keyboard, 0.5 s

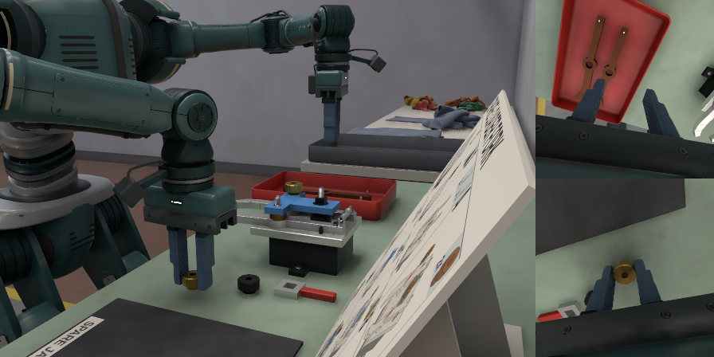R -101 270 577, -1 100 1, -88 -1 47, 27. L 124 141 944, 0 100 0, -28 0 -96, 51. Base. Camera 294, 0 24 97, 100 2 0

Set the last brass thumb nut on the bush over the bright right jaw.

R> d7 r71 w6 q29 x10
